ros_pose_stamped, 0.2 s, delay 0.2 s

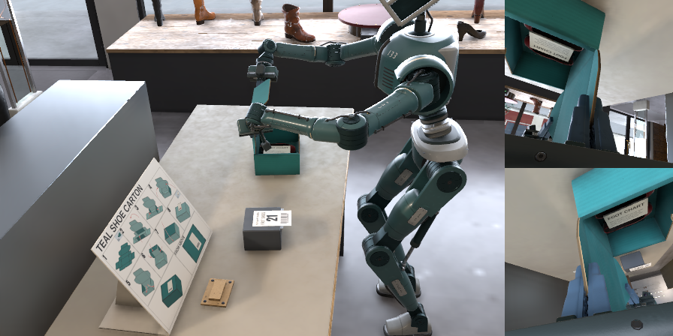R 585 -149 186, 15 72 -67, -97 23 3, 2. L 583 161 186, 16 -71 -68, 97 23 -2, 2. Base. Camera 399 1821 1060, 10 -85 -52, -99 -8 -7
right_pose: {position: {x: 0.5848, y: -0.1485, z: 0.1861}, orientation: {x: -0.563, y: 0.721, z: 0.261, w: 0.308}}
right_gripper: {position: 0.0021}
left_pose: {position: {x: 0.5830, y: 0.1606, z: 0.1864}, orientation: {x: 0.565, y: 0.723, z: -0.253, w: 0.307}}
left_gripper: {position: 0.0022}
base: {forward: 0.0000, left: 0.0000, turn_left: 0.000}

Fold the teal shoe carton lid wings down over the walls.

right_pose: {position: {x: 0.5685, y: -0.1416, z: 0.1845}, orientation: {x: -0.422, y: 0.816, z: 0.197, w: 0.343}}
right_gripper: {position: 0.0002}
left_pose: {position: {x: 0.5674, y: 0.1521, z: 0.1854}, orientation: {x: 0.420, y: 0.818, z: -0.184, w: 0.347}}
left_gripper: {position: 0.0003}
base: {forward: 0.0000, left: -0.0001, turn_left: 0.000}
